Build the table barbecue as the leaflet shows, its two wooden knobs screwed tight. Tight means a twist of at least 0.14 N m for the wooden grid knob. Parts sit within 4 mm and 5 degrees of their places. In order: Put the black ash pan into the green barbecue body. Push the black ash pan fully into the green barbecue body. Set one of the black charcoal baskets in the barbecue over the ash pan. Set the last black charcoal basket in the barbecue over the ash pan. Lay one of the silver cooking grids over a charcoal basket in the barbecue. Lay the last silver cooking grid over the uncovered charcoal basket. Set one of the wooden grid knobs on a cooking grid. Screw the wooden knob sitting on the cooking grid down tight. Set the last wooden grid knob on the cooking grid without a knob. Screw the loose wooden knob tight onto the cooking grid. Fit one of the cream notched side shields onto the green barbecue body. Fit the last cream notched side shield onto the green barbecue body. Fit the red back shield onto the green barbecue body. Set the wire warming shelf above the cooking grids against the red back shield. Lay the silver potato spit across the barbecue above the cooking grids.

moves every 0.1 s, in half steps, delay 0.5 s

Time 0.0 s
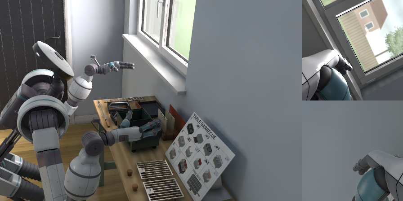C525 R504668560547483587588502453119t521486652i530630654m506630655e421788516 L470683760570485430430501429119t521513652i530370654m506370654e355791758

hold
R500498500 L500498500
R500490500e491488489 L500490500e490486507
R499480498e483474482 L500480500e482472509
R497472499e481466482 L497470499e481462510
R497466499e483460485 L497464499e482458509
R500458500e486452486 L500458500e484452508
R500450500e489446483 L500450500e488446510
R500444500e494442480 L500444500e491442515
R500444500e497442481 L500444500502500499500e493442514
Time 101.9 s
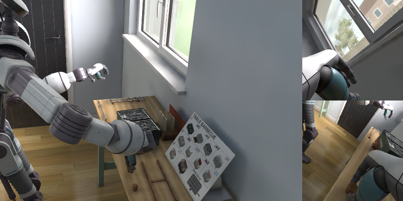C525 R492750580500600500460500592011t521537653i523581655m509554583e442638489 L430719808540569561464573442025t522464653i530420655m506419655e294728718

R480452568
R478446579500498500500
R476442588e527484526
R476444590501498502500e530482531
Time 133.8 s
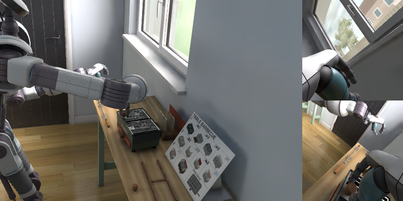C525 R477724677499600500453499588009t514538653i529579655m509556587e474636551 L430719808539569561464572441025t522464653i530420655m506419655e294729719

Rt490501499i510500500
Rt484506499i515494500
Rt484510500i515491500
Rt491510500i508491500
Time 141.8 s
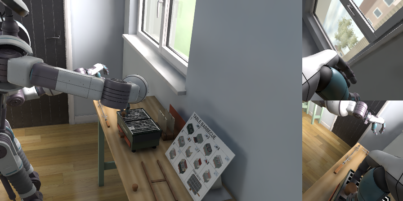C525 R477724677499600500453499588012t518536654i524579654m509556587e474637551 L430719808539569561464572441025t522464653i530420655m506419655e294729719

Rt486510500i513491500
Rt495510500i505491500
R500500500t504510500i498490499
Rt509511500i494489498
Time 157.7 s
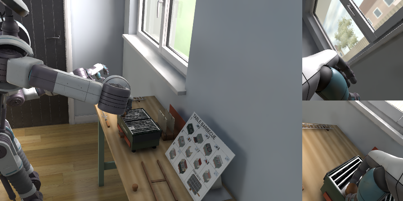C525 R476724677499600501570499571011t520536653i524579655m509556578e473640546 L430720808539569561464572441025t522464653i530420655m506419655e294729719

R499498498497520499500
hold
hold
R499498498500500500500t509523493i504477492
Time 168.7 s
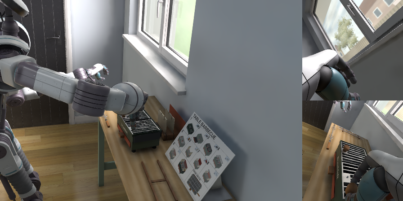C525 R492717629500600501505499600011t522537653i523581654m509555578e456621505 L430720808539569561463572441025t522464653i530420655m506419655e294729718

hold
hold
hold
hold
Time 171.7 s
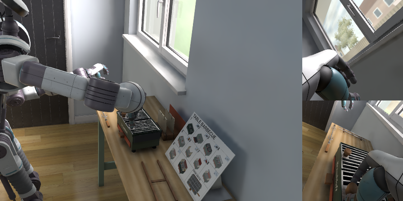C525 R490724644500600501504499600015t522534653i523584654m509555581e464624518 L430719808539569561464572441025t522464653i530420655m506419655e294729719

Rt506511499i495489498
Rt509510499i493489497m500500501
Rt510506500i495493498
Rt510505500i495494498m500500501
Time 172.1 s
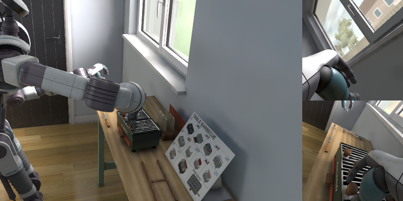C525 R490724644500600501504499600009t504538653i541579655m509555584e464624518 L430719808539569561464572441025t522464653i530420655m506419655e294729719

Rt511505499i495494497
Rt512505498i494494497
Rt513506498i493494497m500500501
Rt513507497i492494497
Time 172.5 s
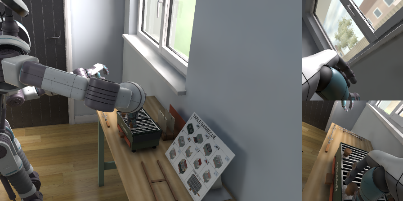C525 R490724644500600501504499600000t504545653i539573654m509555585e464624518 L430719808539569561464572441025t522464653i530420655m506419655e294729719

Rt513508497i493493497
Rt512510497i494491497
Rt510511497
Rt504499500i497502500
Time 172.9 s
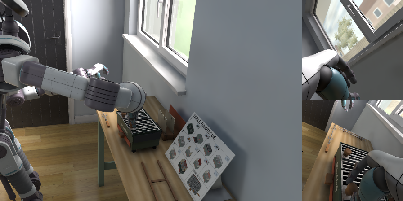C525 R490724644500600501504499600004t508541653i536576655m509555586e464624518 L430719808539569561464572441025t522464653i530420655m506419655e294729719

Rt502496500i499504500
Rt500496500i500504500
Rt494498500i506502500
Rt487503500i513498500
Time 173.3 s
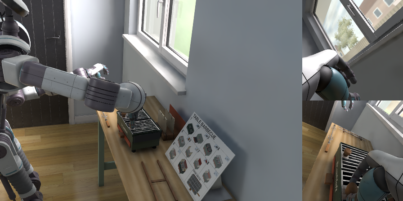C525 R490724644500600501504499600011t519536653i525580654m509555587e464624518 L430719808539569561464572441025t522464653i530420655m506419655e294729719

R500500500t483508500i516493500
Rt486510500i513491500
Rt495510499i505491499
Rt504511499i498490498
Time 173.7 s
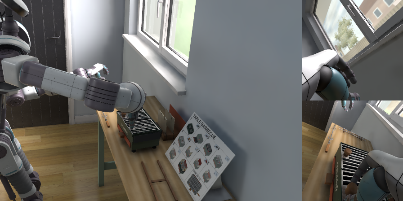C525 R490724644500600501504499600017t521533653i524584654m509555587e464624518 L430719808539569561464572441025t522464653i530420655m506419655e294729719

Rt509511499i494489498
Rt510506500i495493498
Ri495494498
Rt510505499i494495497
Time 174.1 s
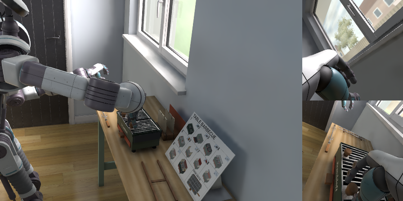C525 R490724644500600501504499600006t502540654i542577655m509555587e464624518 L430719808539569561464572441025t522464653i530420655m506419655e294729719

Rt511505499i493495498
Rt513505498i493495497
Rt513506498i493494497
Rt514508497i493493497
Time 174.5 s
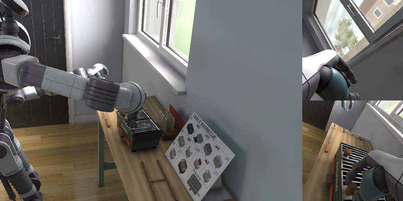C525 R490724644500600501504499600000t505545653i539573654m509555587e464623518 L430719808539569561464572441025t522464653i530420655m506419655e294729719

Rt512509497i493492497
Rt510510497
Rt504500500i496501500
Rt503497499i499503500
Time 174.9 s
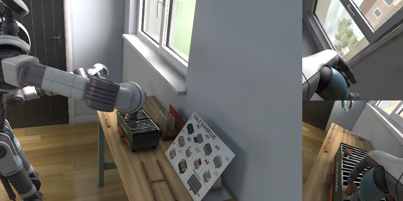C525 R490724644500600501504499600006t509540653i534577655m509555587e464624518 L430719808539569561464572441025t522464653i530420655m506419655e294729719

Rt502496499i500505500
Rt497497500i503503500
Rt489501500i510500500
Rt483506500i515494500
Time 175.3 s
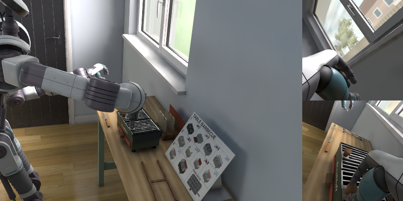C525 R490724644500600501504499600012t520536653i524581654m509555587e464624518 L430719808539569561464572441025t522464653i530420655m506419655e294729719

Rt484510500i515491500
Rt491509500i508491500
Rt501510500i501491499
Rt508511499i495490498
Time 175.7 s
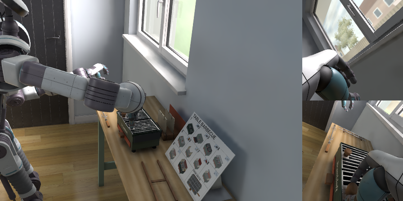C525 R490724644500600501504499600018t519532653i525585654m509555587e464624518 L430719808539569561464572441025t522464653i530420655m506419655e294729719

Rt509510499i494490497
Rt509506500i495493498
Rt510505500i495494498
Rt511505499i494495497
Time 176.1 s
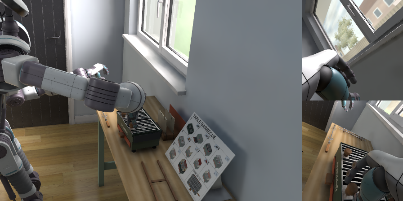C525 R490724644500600501504499600005t502540653i542577655m509555587e464624518 L430719808539569561464572441025t522464653i530420655m506419655e294729719

Rt512505498i493495497
Rt513506498i493494497
Rt513507497i492493497
Rt513508497i493492497
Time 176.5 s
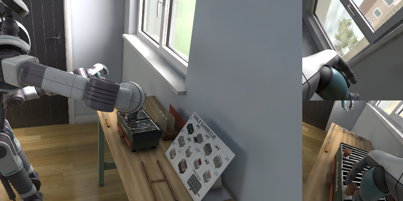C525 R490724644500600501504499600000t505545653i539573654m509555587e464624518 L430719808539569561464572441025t522464653i530420655m506419655e294729719

Rt511510497i494491497
Rt509511497
Rt503499500i498502500
Rt502496500i500505500
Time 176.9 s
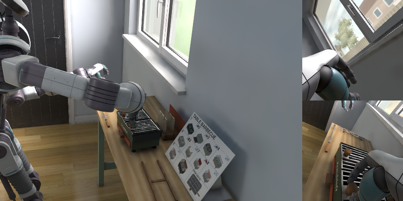C525 R490724644500600501504499600008t512539653i532578655m509555587e464624518 L430719808539569561464572441025t522464653i530420655m506419655e294729719

Rt500496500i502504500
Rt493499500i507501500
Rt486504500i514497500
Rt483509500i516492500
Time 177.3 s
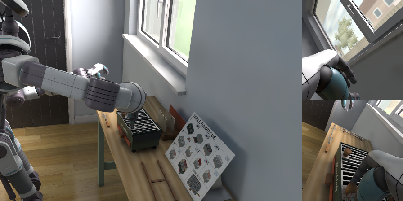C525 R490724644500600501504499600012t520536653i523581654m509555587e464624518 L430719808539569561464572441025t522464653i530420655m506419655e294729719

Rt488510500i512491500
Rt496510499i503491499
Rt505510499i496490498
Rt509510499i494489498
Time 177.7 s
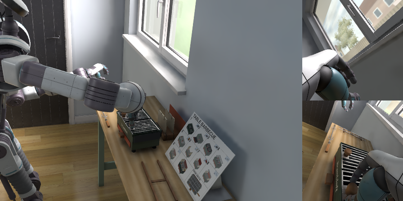C525 R490724644500600501504499600017t517533653i528584654m509555587e464624518 L430719808539569561464572441025t522464653i530420655m506419655e294729719

Rt510506500i495493498
Ri495494498
Rt510505499i494495497
Rt512505498i494495497
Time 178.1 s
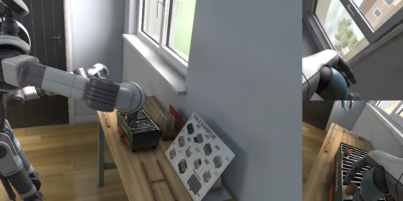C525 R490724644500600501504499600000t503544653i541574654m509555587e464624518 L430719808539569561464572441025t522464653i530420655m506419655e294729719

R500502500t513505498i493495497
Rt513506498i492494497
Rt513508497i492493497
Rt512509497i494492497
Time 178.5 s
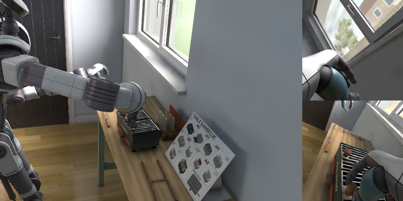C525 R490724644500600501504499600000t505544653i538574655m509555587e464624518 L430719808539569561464572441025t522464653i530420655m506419655e294729719

Rt510511497i496491498
Rt504500500i497501500
Rt502497500i499504500
Rt501496500i500504500
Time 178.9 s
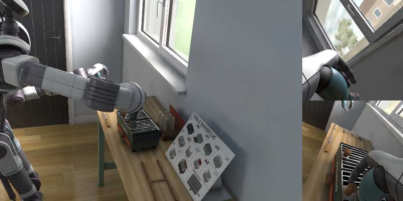C525 R490724644500600501504499600009t513538653i530579654m509555587e464624518 L430719808539569561464572441025t522464653i530420655m506419655e294729719

Rt496498500i505503500
Rt489501500i512499500
Rt483506500i516494500
Rt485509500i514491500
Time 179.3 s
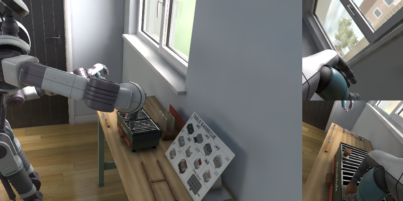C525 R490724644500600501504499600013t520535653i523582654m509555587e464624518 L430719808539569561464572441025t522464653i530420655m506419655e294729719

Rt493510499i507491499
Rt502511499i498490498
Rt508511499i494489498
Rt510507500i494492499
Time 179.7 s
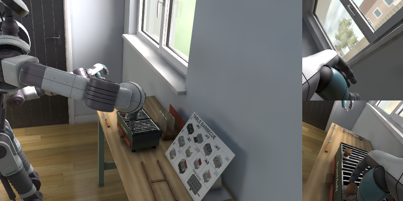C525 R490724644500600501504499600016t513534653i532584654m509555587e464624518 L430719808539569561464572441025t522464653i530420655m506419655e294729719

hold
Rt510505500i495494498
Rt511505499i495495497
Rt512506498i493495497
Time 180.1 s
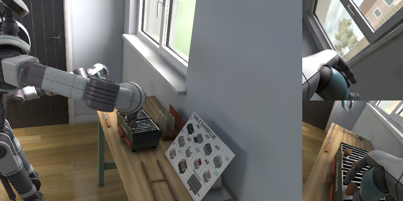C525 R490724644500600501504499600000t504544653i540573653m509555587e464624518 L430719808539569561464572441025t522464653i530420655m506419655e294729719

Rt513506498i492495497
Rt513507497i492494497
Rt513509497i493492497
Rt511510497i495491497
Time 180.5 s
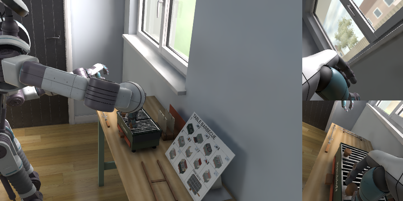C525 R490724644500600501504499600002t506542653i537574655m509555587e464624518 L430719808539569561464572441025t522464653i530420655m506419655e294729719

Rt506500500i497501500
Rt503498500i499503500
Rt502496499i500505500
Rt498497500i502503500
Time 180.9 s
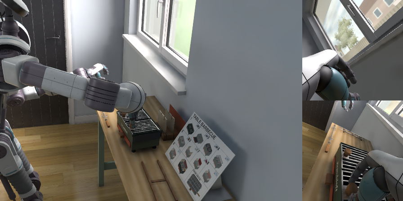C525 R490724644500600501504499600010t515537653i528580654m509555587e464624518 L430719808539569561464572441025t522464653i530420655m506419655e294729719

Rt491500500i508500500
Rt484505500i514495500
Rt484509500i516492500
Rt489510500i510491500
